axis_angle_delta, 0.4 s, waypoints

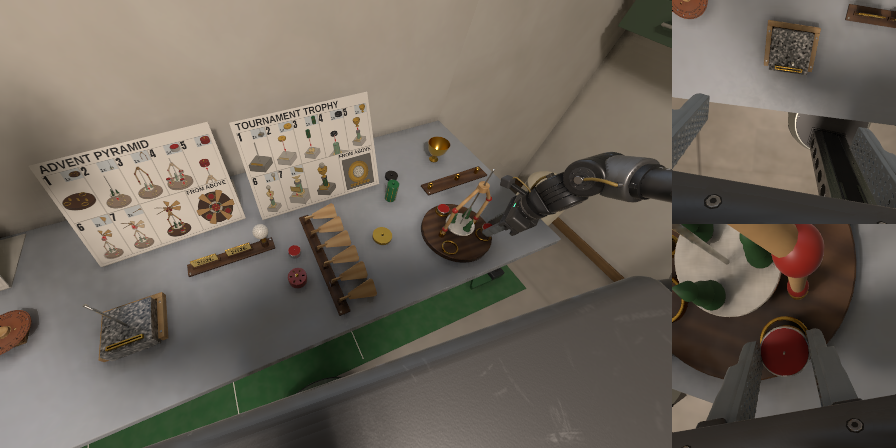R 432 -585 827, 28 19 -94, 59 -81 1, 35. L 471 423 1249, 0 0 -100, 0 -100 0, 110. Base. Head -17 54. Camera 119 -22 1491, 56 -17 -81, -30 -96 0

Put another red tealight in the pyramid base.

right position: 0.2 0.3 -1.7; rotation: 0.88 0.47 0.03 0.7; gripper: 0.0
left position: 0.0 0.0 0.0
